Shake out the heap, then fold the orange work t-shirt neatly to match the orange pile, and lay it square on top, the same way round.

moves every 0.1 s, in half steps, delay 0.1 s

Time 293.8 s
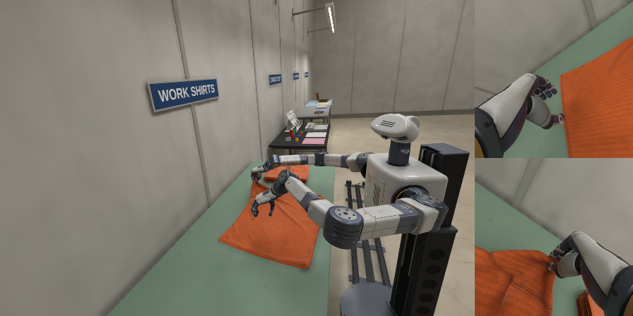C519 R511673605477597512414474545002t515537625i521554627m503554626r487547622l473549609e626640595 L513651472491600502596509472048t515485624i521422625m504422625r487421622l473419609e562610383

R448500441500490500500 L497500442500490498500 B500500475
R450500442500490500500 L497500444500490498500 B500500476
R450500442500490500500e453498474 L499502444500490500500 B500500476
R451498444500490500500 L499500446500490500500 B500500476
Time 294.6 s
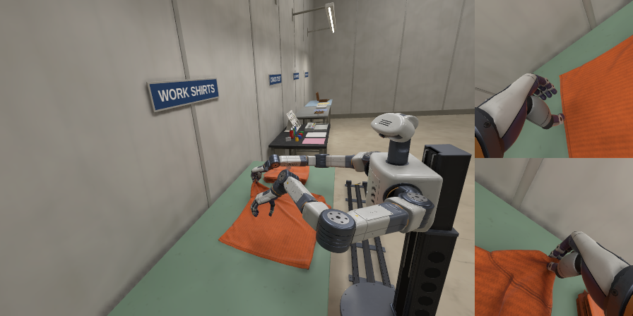C519 R511673605477597512415474545002t515537625i521554627m503554626r487547622l473549609e626642591 L513651472491600502596509472048t515485624i521422625m504422625r487421622l473419609e557611382

R457500450500490500500 L497500450500492500500e517498462 B500500479
R457500452500492500500 L498500452500492500500 B500500479
R457500452500492500500 L498500454500492500500 B500500480
R460500454500492500500 L498500456500492500500 B500500481
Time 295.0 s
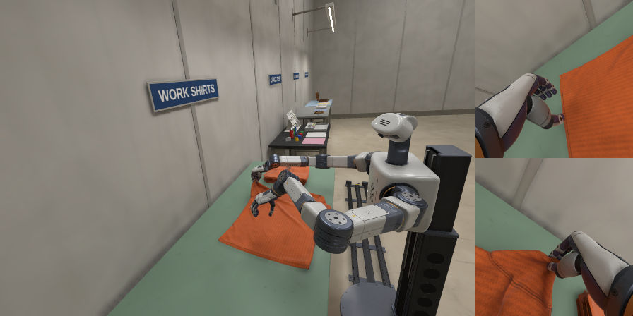C519 R511673605477597512415474545002t515537625i521554627m503554626r487547622l473549609e626642588 L513651473491600502596509472048t515485624i521422625m504422625r487421622l473419609e555611382

R462500455500492500500 L496500456500492500500 B500500481
R464500459500492500500 L496500458500492500500 B500500482
R464498459500492500500 L498500460500492500500 B500500483
R464500461500494500500e470488479 L498500462500492500500 B500500484
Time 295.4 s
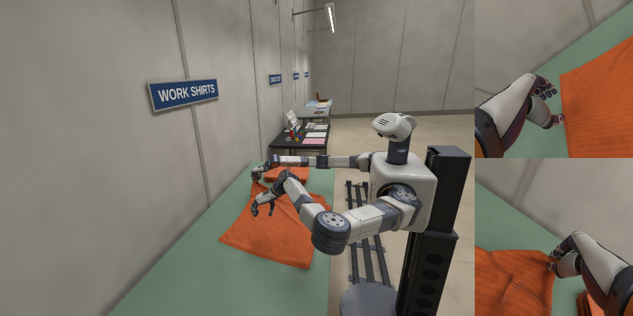C519 R511673605477597512414475545002t515537625i521554627m503554626r487547622l473549609e626641585 L513651473491600502596509472048t515485624i521422625m504422625r487421622l473419609e553612382

R466500463502494500500e470490479 L499500464500494500500 B500500484
R471500467500494500500 L497500466500494500500 B500500485
R473500468500494502500 L497500468500494500500 B500500486
R473498470500494502500 L499500470500494500500 B500500487
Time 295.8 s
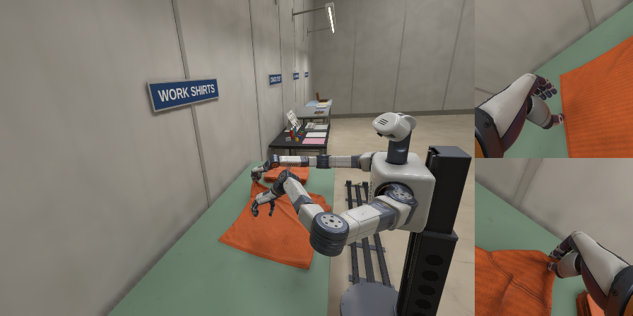C519 R511673605477597512415474545002t515537625i521554627m503554626r487547622l473549609e626640583 L513651473491600503596509472048t515485624i521422625m504422625r487421622l473419609e552613382

R475500472500494500500 L500500474498496498500 B500500489
R475498472 L498500476498496498500 B500500490
R480500478500496500500 L498500478500496500500 B500500490
R482500480 L498500478500496500500 B500500491
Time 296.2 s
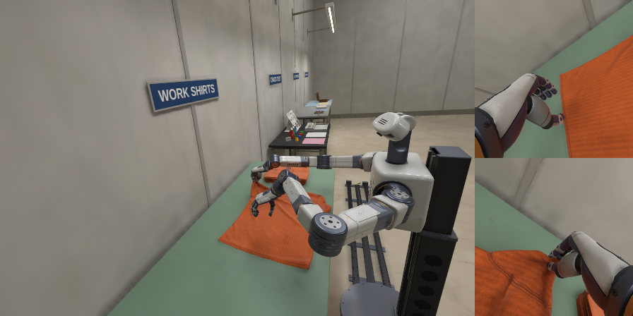C519 R511673605477597512415474545002t515537625i521554627m503554626r487547622l473549609e625640581 L513651473492600502596508472048t515485624i521422625m504422625r487421622l473419609e551613382

R484502483500496500500 L498500482500496500500 B500500492
R484500481 L501500484 B500500493
R487500487 L499500486500498500500 B500500494
R491500489500498500500 L499500488500498500500 B500500495
